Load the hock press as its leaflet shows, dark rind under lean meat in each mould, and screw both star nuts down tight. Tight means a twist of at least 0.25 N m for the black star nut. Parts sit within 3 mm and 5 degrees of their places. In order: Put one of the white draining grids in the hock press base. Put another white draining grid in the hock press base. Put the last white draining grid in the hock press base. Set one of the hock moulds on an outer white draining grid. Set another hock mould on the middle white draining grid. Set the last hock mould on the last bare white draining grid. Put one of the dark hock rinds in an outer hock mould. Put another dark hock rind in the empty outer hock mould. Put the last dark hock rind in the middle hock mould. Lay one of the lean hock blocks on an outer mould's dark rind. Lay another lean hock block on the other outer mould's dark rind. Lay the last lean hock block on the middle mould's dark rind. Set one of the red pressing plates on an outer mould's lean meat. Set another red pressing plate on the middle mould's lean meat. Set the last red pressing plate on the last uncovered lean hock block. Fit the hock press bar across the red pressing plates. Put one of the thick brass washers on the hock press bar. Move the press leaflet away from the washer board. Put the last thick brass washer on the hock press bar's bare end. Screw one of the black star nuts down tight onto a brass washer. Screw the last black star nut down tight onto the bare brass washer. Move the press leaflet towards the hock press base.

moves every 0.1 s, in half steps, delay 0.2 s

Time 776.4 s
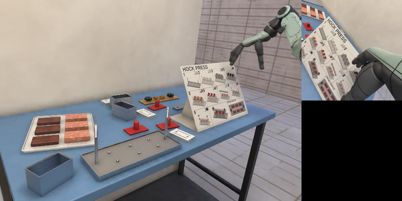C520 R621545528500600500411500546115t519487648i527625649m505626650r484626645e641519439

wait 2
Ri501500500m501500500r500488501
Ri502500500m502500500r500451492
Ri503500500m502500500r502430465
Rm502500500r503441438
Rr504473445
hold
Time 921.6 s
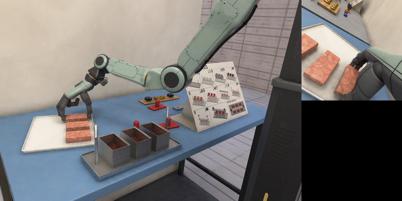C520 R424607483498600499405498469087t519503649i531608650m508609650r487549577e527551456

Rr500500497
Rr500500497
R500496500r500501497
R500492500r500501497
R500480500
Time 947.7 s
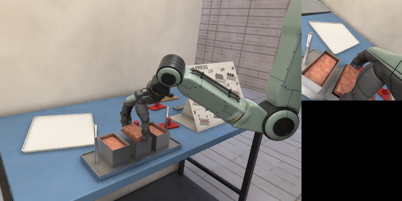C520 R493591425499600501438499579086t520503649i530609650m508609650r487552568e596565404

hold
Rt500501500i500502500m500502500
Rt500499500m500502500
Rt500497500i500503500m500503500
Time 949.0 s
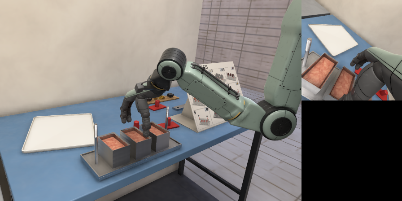C520 R493584425499600501438499579097t520498649i531614650m508614650r487549578e593565404

hold
hold
hold
R501500509500492500500t500503500i500497500m500497500
R499500519500482500500t500507500i500493500m500493500
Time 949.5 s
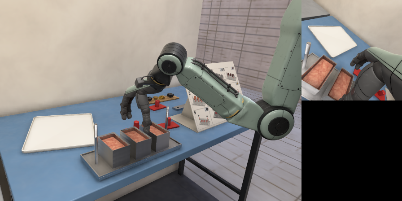C520 R493583425499600501438499579097t520498649i531614650m508614650r487548580e592565404

R499502528500474500500t500510500i500491500m500490500
R501502535500466500500t499510500i500490500m500489500
R500502541500456500500t499511500i500490500m500489500
R500502548502450501500t500510500i500489500m500489500
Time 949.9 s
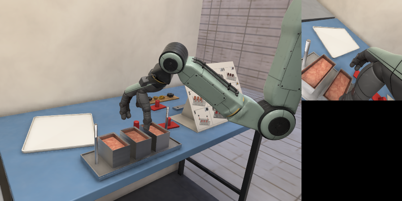C520 R493583430500600501426499568081t520506649i531606650m508606650r487548580e595565404

R499502554501448503500t500510500i500489500m500489500
R499504554499448502500t500509500i500489500m500489500
R498504556500446500500t500509500i500489500m500490500
R499504554500446500500t500509500i500495500m500495500
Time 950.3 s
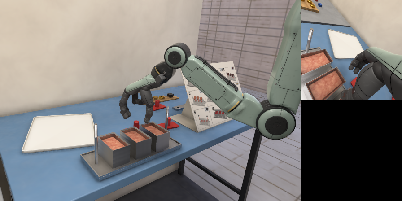C520 R492584440499600501406499535055t519518649i531592650m508592650r487548580e594565406

R498504556500444500500t500500499
R498506556500444500500t501509498i500494499m500494498r500500498
R498510556500444500500t500501500i500498500m500498500r500500501
R498514556500444500500t500503500i500498500m500498500r500500501
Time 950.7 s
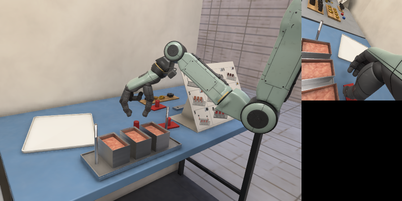C520 R492585453499600500400499492040t519525648i531585650m508585650r487548579e584564415

R500518552500448500500t501512498i499494499m500495499r500500498
R500524546500454500500t500501500i500501500m500501500r500501500
R499530534500466500500r500500501
R500534522501478498500r500500502
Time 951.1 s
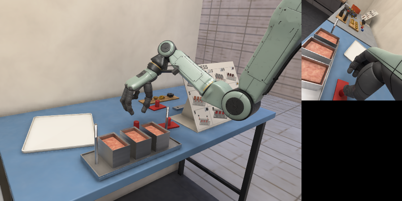C520 R492589464498600499412498453025t520535647i530579649m508579649r487548578e574559428

R500524511503490499500
hold
hold
R500518500500500500500
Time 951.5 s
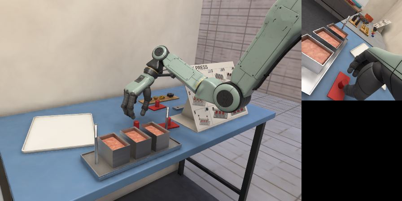C520 R492594469499600499420499440034t520530648i531583650m508583649r487549580e572558432

R500538500
R500542500
R498536499
R500528500
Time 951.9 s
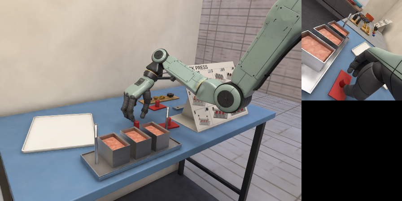C520 R492600469499600499420499440034t520530648i531583650m508583649r487549580e573558431

R500520500
R501512498
R501504498
hold
